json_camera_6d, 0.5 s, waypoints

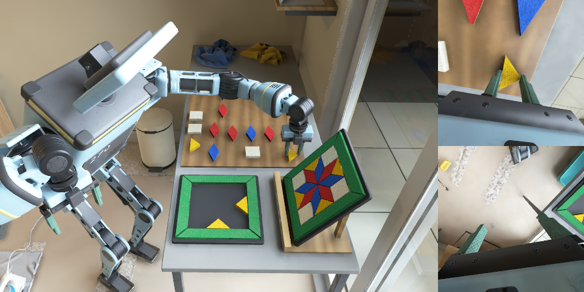R -360 174 909, 0 74 67, 67 -50 55, 110. L 292 24 1408, 0 74 67, 100 1 -1, 38. Base. Camera 988, 0 -74 -67
{"right": {"position": [-0.360, 0.174, 0.909], "rotation": [-0.740, -0.451, 0.499, 0.673, -0.495, 0.550], "gripper": 0.110}, "left": {"position": [0.292, 0.024, 1.408], "rotation": [0.017, -0.669, 0.743, 1.000, 0.014, -0.010], "gripper": 0.038}, "base": [0.000, 0.000, 0.000]}

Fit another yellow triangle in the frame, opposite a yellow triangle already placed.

{"right": {"position": [-0.360, 0.174, 0.909], "rotation": [-0.740, -0.451, 0.499, 0.673, -0.495, 0.550], "gripper": 0.110}, "left": {"position": [0.257, 0.007, 1.386], "rotation": [0.147, -0.662, 0.735, 0.989, 0.099, -0.109], "gripper": 0.032}, "base": [0.000, 0.000, 0.000]}
